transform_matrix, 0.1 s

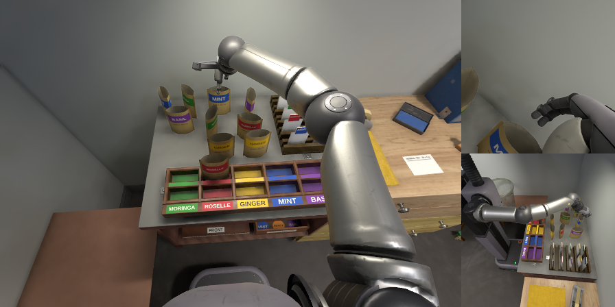R 699 -6 127, 1 17 -99, 100 -4 0, 51, tips 13 8 105, 20 71 106, 5 71 106, -8 34 55. Base. Head -4 57. Camera 121 -6 589, 54 -4 -84, -7 -100 0
matrix: 0.038 0.999 0.008 0.699 0.985 -0.039 0.169 -0.006 0.169 0.001 -0.986 0.127; gripper: 0.051; thumb: 0.013 0.008 0.105; index: 0.020 0.071 0.106; middle: 0.005 0.071 0.106; ring: -0.008 0.034 0.055
base: 0.000 0.000 0.000
head: -0.070 0.994

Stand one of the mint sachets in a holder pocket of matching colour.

matrix: 0.038 0.999 0.007 0.698 0.985 -0.039 0.170 -0.005 0.170 0.000 -0.985 0.119; gripper: 0.045; thumb: 0.013 0.013 0.105; index: 0.019 0.066 0.106; middle: 0.005 0.066 0.106; ring: -0.008 0.034 0.054
